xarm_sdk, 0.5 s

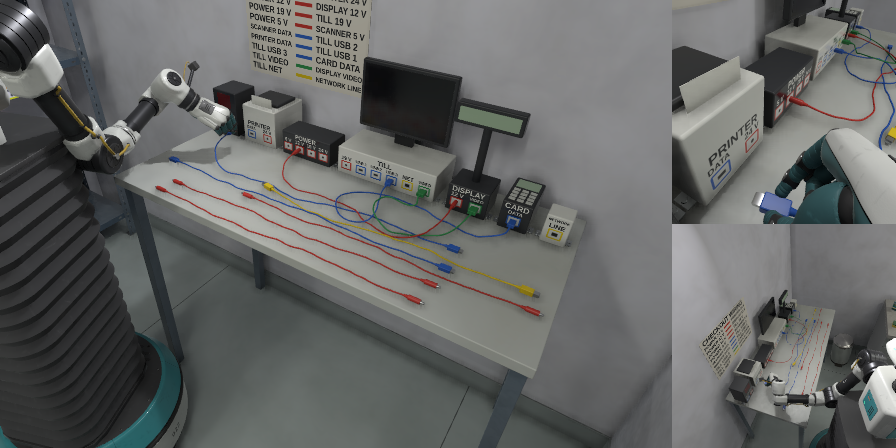R 539 -334 73, 50 -10 -86, -18 -98 1, 5, tips 16 34 124, 16 61 125, 7 45 63, -10 43 56, -22 41 51. Base. Camera -706 -919 695, 79 15 -59, 21 -98 3
arm.set_servo_cartesian([539.3, -333.7, 72.9, 179.3, -30.5, -9.8])
arm.set_gripper_position(40)
arm.move_thumb(16.1, 33.6, 123.8)
arm.move_index(15.5, 61.4, 124.8)
arm.move_middle(6.9, 44.8, 63.5)
arm.move_ring(-10.5, 43.3, 56.2)
arm.move_little(-21.8, 41.5, 51.3)
base.move(0.0, 0.0, 0.0)

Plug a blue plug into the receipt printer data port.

arm.set_servo_cartesian([544.4, -349.7, 72.8, 179.3, -30.2, -20.0])
arm.set_gripper_position(0)
arm.move_thumb(16.2, 39.9, 122.0)
arm.move_index(16.5, 55.1, 123.0)
arm.move_middle(6.8, 44.8, 63.7)
arm.move_ring(-10.6, 42.7, 56.0)
arm.move_little(-21.2, 41.5, 51.7)
base.move(0.0, -0.1, 0.0)
